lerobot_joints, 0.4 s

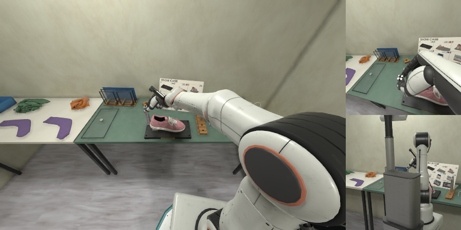R joints -29 3 115 60 22 -23, 555 424 298, -8 70 -71, 99 12 0, 6, tips 22 46 176, 23 82 178, 10 64 89, -14 61 79, -31 59 72. Torso joints 491. Base. Camera 23 171 763, 72 12 -68, 16 -99 0
{"j1.pos": -28.8, "j2.pos": 3.5, "j3.pos": 114.9, "j4.pos": 59.9, "j5.pos": 21.9, "j6.pos": -23.3, "grip.pos": 4, "thumb_x.pos": 22.0, "thumb_y.pos": 46.2, "thumb_z.pos": 175.9, "index_x.pos": 22.6, "index_y.pos": 81.8, "index_z.pos": 178.2, "middle_x.pos": 9.6, "middle_y.pos": 64.5, "middle_z.pos": 89.4, "ring_x.pos": -14.0, "ring_y.pos": 61.0, "ring_z.pos": 79.5, "little_x.pos": -31.0, "little_y.pos": 59.2, "little_z.pos": 72.1, "t1.pos": 490.7, "forward.pos": 0.0, "left.pos": 0.0, "turn_left.pos": 0.0}

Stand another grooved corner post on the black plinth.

{"j1.pos": -33.4, "j2.pos": 9.8, "j3.pos": 118.6, "j4.pos": 95.6, "j5.pos": 15.4, "j6.pos": -53.9, "grip.pos": 0, "thumb_x.pos": 23.8, "thumb_y.pos": 58.1, "thumb_z.pos": 172.4, "index_x.pos": 24.0, "index_y.pos": 69.5, "index_z.pos": 174.1, "middle_x.pos": 9.5, "middle_y.pos": 63.9, "middle_z.pos": 89.5, "ring_x.pos": -14.4, "ring_y.pos": 60.6, "ring_z.pos": 79.6, "little_x.pos": -30.3, "little_y.pos": 58.9, "little_z.pos": 72.6, "t1.pos": 490.8, "forward.pos": 0.0, "left.pos": 0.0, "turn_left.pos": 0.0}
